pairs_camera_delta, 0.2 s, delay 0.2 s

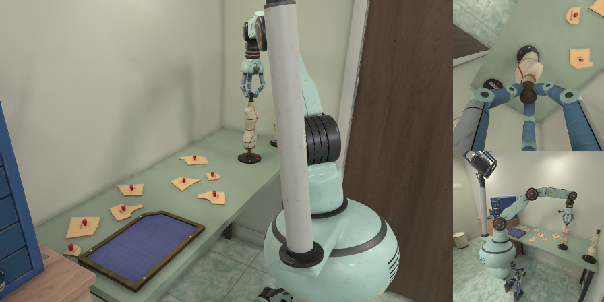R 105 -239 1422, -1 92 39, -92 -16 36, 19, tips 0 -17 146, 15 8 146, -15 10 146. Base. Camera 631, 0 -92 -39

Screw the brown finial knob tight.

position x=+1 y=-1 z=+0 rotation rx=-0.1 ry=+46.6 rz=+19.6 grip=-15 thumb thumb_x=+0 thumb_y=+16 thumb_z=-8 index index_x=-20 index_y=-11 index_z=-13 middle middle_x=+19 middle_y=-13 middle_z=-12 | base forward=+0 left=+0 turn_left=+0.0
